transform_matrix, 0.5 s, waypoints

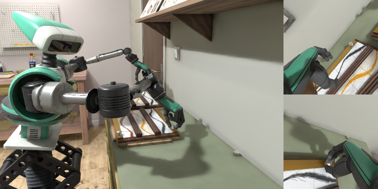R 581 -148 75, 0 0 -100, 86 -50 0, 17, tips 15 31 124, 24 63 125, 6 62 125, -10 40 64, -22 39 58. L 571 396 171, 0 0 -100, -95 32 0, 65, tips 15 -7 124, 24 -87 125, 6 -87 125, -10 -40 66, -21 -40 59. Base. Camera 247 -1042 463, 20 95 -25, 98 -21 -2
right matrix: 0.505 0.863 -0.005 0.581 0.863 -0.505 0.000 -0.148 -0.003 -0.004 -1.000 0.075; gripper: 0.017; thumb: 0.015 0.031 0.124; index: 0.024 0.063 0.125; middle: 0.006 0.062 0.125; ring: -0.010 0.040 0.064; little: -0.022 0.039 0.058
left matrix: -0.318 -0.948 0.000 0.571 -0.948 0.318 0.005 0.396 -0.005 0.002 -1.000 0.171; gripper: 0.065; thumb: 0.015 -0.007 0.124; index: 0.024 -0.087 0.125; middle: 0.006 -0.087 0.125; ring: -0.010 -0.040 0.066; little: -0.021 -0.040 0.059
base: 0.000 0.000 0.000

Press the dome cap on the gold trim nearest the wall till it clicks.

right matrix: 0.504 0.864 -0.004 0.580 0.864 -0.504 0.000 -0.147 -0.003 -0.004 -1.000 0.079; gripper: 0.001; thumb: 0.015 0.036 0.123; index: 0.024 0.062 0.125; middle: 0.006 0.059 0.124; ring: -0.010 0.041 0.061; little: -0.021 0.040 0.055
left gripper: 0.066; index: 0.024 -0.086 0.125; middle: 0.006 -0.086 0.125
